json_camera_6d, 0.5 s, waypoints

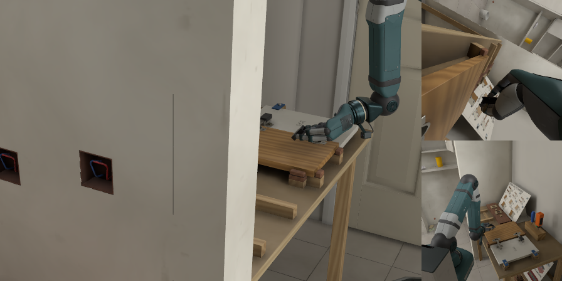R 234 -18 1802, -91 13 39, -31 39 -86, 8, tips 16 30 124, 15 62 125, 6 45 63. Base. Camera 825, 2 -91 -41
{"arm": {"position": [0.234, -0.018, 1.802], "rotation": [0.261, 0.910, 0.322, -0.311, 0.395, -0.865], "gripper": 0.008, "thumb": [0.016, 0.030, 0.124], "index": [0.015, 0.062, 0.125], "middle": [0.006, 0.045, 0.063]}, "base": [0.000, 0.000, 0.000]}

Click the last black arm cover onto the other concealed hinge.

{"arm": {"position": [0.236, 0.005, 1.814], "rotation": [0.231, 0.912, 0.340, -0.307, 0.400, -0.864], "gripper": 0.000, "thumb": [0.016, 0.037, 0.123], "index": [0.017, 0.056, 0.124], "middle": [0.006, 0.045, 0.063]}, "base": [0.000, 0.000, 0.000]}
